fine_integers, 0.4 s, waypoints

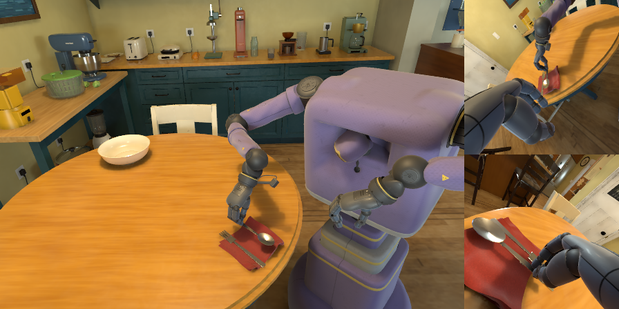R 531 -204 52, 4 0 -100, 100 3 4, 0, tips 17 35 105, 26 45 106, 7 45 106. L 440 100 175, 0 1 -100, -48 88 1, 28, tips 17 -18 105, 26 -62 106, 7 -62 106. Camera 1027 314 699, -59 -64 -49, -72 69 -4
53055,-20440,5244,21630,22354,413,0,1713,3469,10501,2632,4525,10638,718,4530,10641,44007,10010,17516,-7710,30442,91,2825,1691,-1830,10520,2632,-6215,10628,718,-6215,10628

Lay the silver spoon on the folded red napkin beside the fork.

53001,-19704,5165,21520,22541,514,0,2151,6705,8511,2632,2335,9098,718,3338,9900,43989,10007,17524,-7711,30441,86,2805,1686,-1810,10525,2632,-6210,10632,718,-6261,10621
